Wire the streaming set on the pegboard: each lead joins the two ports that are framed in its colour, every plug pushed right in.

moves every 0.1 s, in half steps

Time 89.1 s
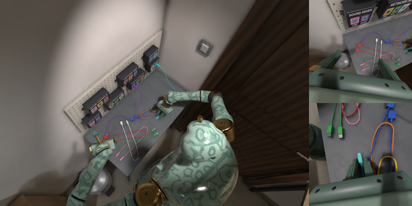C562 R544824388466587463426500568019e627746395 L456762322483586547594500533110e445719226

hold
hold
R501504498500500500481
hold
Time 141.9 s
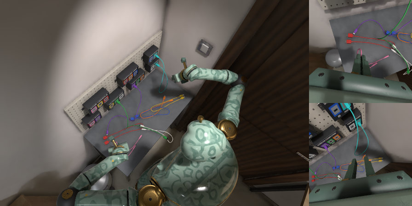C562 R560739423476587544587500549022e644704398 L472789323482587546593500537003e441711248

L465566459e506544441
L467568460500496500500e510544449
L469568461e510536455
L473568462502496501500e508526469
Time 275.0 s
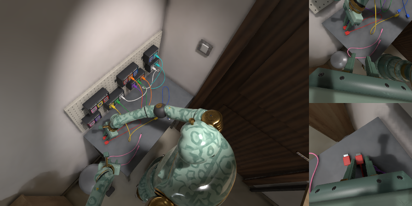C562 R449824345458587474448500585027e538749368 L471779298505587550600500490030e460711202

R500500500
R500500500500500500473
hold
hold
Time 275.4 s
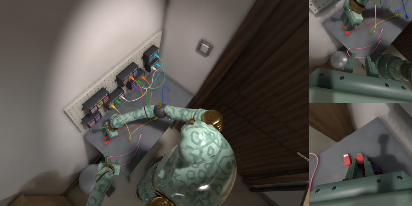C562 R449824345458587474448500585020e538749368 L471779298505587550600500490030e460711202

hold
hold
hold
R494460483e493476519
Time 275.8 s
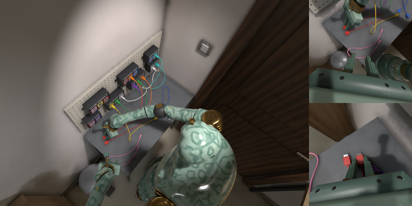C562 R449823344458587474448500585020e538749368 L471779298505587550600500490030e460711202

R486418464
R485398454
R487388451500502500500
R505384464500510500500
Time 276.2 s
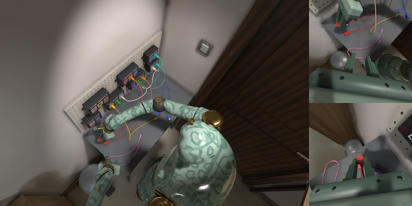C562 R445800335457587475450499586020e535738373 L471779298505587550600500490030e460711202

R526380480500518500500
R541382494498532499500e509420552
R550384502498546499500e510410546
R556388512500556500500
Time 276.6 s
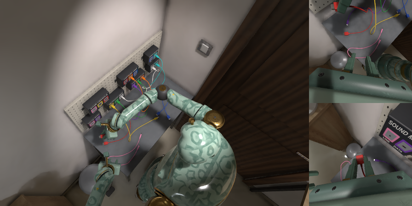C562 R454775334451586488476500597020e537721384 L471779298505587550600500490030e460711202

R558392524501560498500
R558394539499562497500
R558398552499564497500
R551404571501564498500
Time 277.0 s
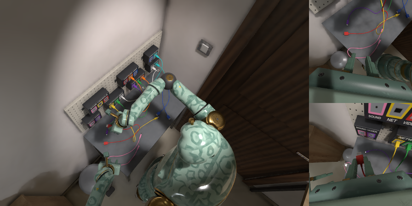C562 R467752343451586511523500597020e541701390 L471779298505587550600500490030e460711202

R543412585501562498500
R522426596498554499500
R501440600498546499500
R482464589501534498500
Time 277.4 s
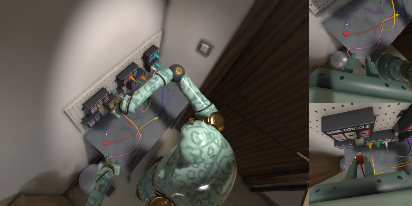C562 R470737364459587528557500582020e549686393 L471779298505587550600500490030e460711202

R471486569501520498500
R478496538500510500500
hold
hold
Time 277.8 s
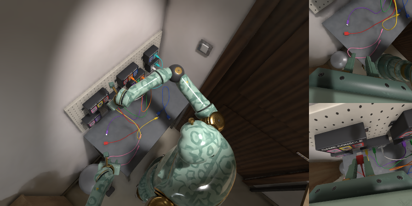C562 R466736371461587531563500578020e548686393 L471779298505587550600500490030e460711202

hold
hold
hold
R494520506
R487536514
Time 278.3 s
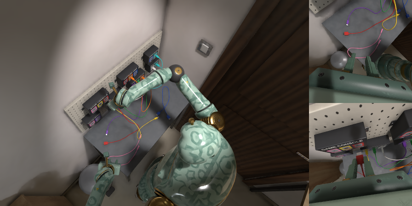C562 R466738372462587531563500578020e548687393 L471779298505587550600500490030e460711202

R484532516
R482520515
R484508511
R488502509
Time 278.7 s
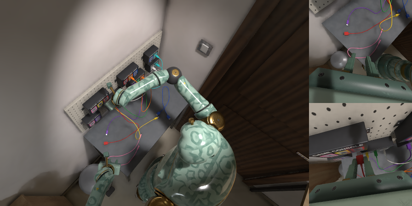C562 R462743375462587531563500578020e546691393 L471779298505587550600500490030e460711202

R491500507
R494498506
R495496504
R495498504
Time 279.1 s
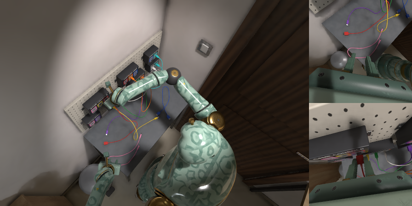C562 R460743376461587531563500578020e545692392 L471779298505587550600500490030e460711202

R494500506
R493500508
R490500508
R489500510
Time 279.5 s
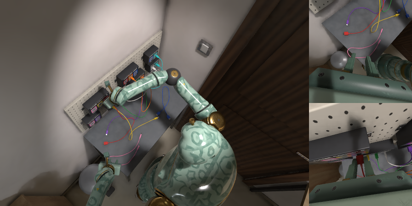C562 R459743377462587530562500578020e545693392 L471779298505587550600500490030e460711202

hold
hold
hold
hold
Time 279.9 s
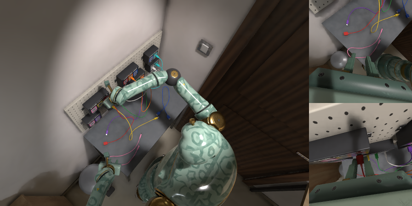C562 R459743377462588530563500578020e545693392 L471779298505587550600500490030e460711202

R488502512
R485502514
R486502513
R485502514502500504500
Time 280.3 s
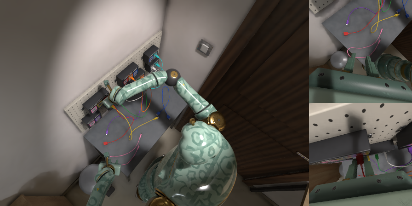C562 R458743377462588530563500578020e544693391 L471779298505587550600500490030e460711202

R485504514505498507500
R485504514508498510500
R485504514504500505500
R485502514502500501500
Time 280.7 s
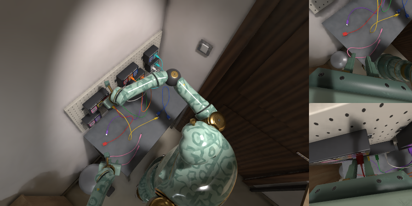C562 R458743377461586531562500578020e544693392 L471779298505587550600500490030e460711202

R485502514502500501500
hold
hold
hold
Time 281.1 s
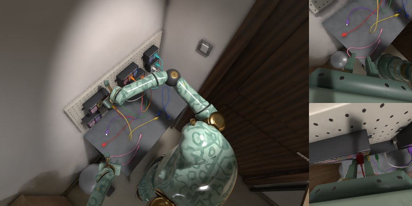C562 R458743377462587531562500578020e544693391 L471779298505587550600500490030e460711202

hold
hold
hold
hold
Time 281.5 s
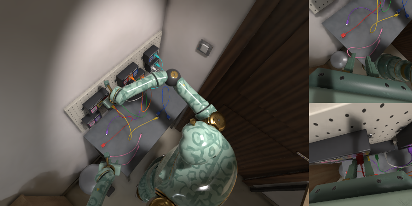C562 R458743377462587531562500578020e544693391 L471779298505587550600500490030e460711202

hold
hold
hold
hold
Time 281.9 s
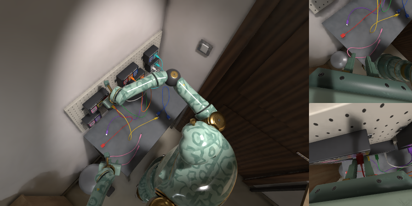C562 R458743377462587531562500578020e544693391 L471779298505587550600500490030e460711202

hold
hold
R490502508
R498500503502500504510
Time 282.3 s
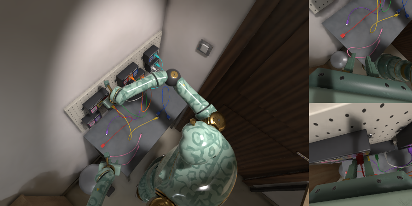C562 R458743377462587531562500578020e544693391 L471779298505587550600500490030e460711202

R499500502
hold
hold
R505494499
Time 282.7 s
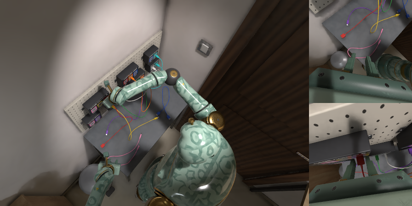C562 R458743378460586532562500578030e545693392 L471779298505587550600500490030e460711202

R512478491
R524460479
R543460458498496499500
R555474437499490497500
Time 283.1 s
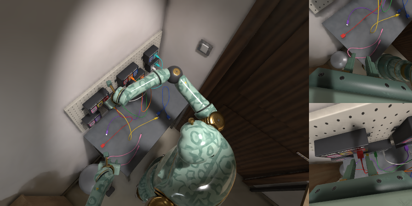C562 R463737373460586531562500579030e548688393 L471779298505587550600500490030e460711202

R542512416499476497500
R520554407501462498507
R495582414500450500500
R477596424498444499500
